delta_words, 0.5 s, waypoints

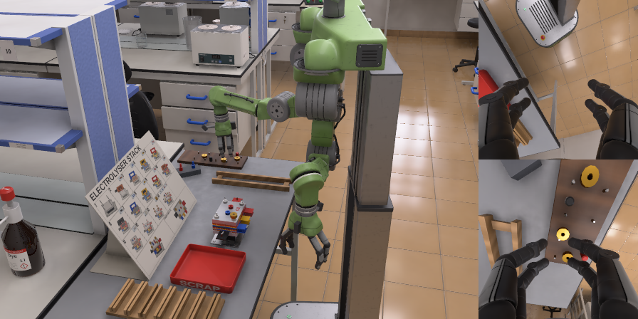R -87 1008 1938, 10 99 -3, 5 2 100, 31, tips 18 -24 146, 18 23 146, -18 23 146, -18 -24 146. L 154 945 1162, 0 100 0, 79 0 -62, 93, tips 18 54 147, 18 -54 147, -18 -55 146, -18 55 147. Base. Camera 1076, -2 48 88, 100 4 0

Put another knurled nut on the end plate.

R left 1 away 10 tipnear 1 ccw 38 tipleft 1i500500500m500501500r500500499 L right 0 open 1t500500500i500499500m500499500r500501500 B500500500
